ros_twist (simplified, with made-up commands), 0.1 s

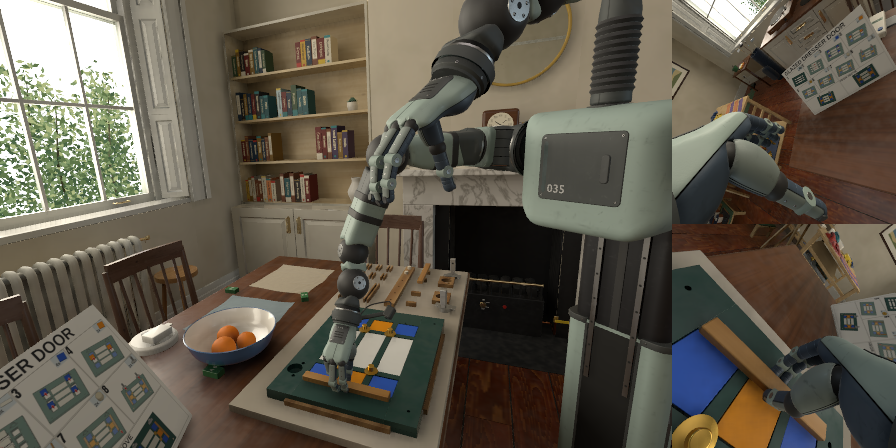R 529 -189 55, -2 -1 -100, 79 61 -2, 14, tips 12 26 104, 20 52 105, 4 53 105, -9 36 47. L 554 71 484, 0 0 -100, -100 0 0, 81, tips 13 10 103, 18 -89 104, 3 -89 105, -11 -90 102. Base. Camera 802 386 539, -42 -88 -23, -90 44 -6

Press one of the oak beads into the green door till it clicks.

right_twist: {linear: {x: -0.003, y: 0.002, z: -0.030}, angular: {x: 0.00, y: 0.00, z: 0.00}}
right_gripper: {position: 0.000}
right_thumb: {thumb_x: -0.001, thumb_y: 0.009, thumb_z: -0.007}
right_index: {index_x: 0.000, index_y: 0.000, index_z: 0.000}
right_middle: {middle_x: 0.000, middle_y: 0.000, middle_z: 0.000}
right_ring: {ring_x: 0.000, ring_y: 0.000, ring_z: 0.000}
left_twist: {linear: {x: -0.007, y: 0.003, z: 0.003}, angular: {x: 0.00, y: 0.00, z: 0.00}}
left_gripper: {position: 0.081}
left_thumb: {thumb_x: 0.000, thumb_y: 0.000, thumb_z: 0.000}
left_index: {index_x: 0.000, index_y: 0.000, index_z: 0.000}
left_middle: {middle_x: 0.000, middle_y: 0.000, middle_z: 0.000}
left_ring: {ring_x: 0.000, ring_y: 0.000, ring_z: 0.000}
cmd_vel: {linear: {x: 0.000, y: 0.000}, angular: {z: 0.00}}
